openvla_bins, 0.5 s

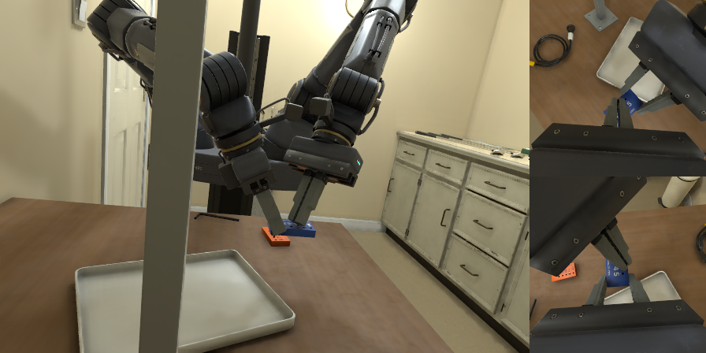R 15 67 547, 38 88 29, 13 26 -96, 39. L 53 60 539, -41 89 -20, -79 -24 57, 2. Camera 297, 13 -96 -24

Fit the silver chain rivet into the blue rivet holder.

128 128 128 128 128 128 68 128 130 128 128 128 128 35
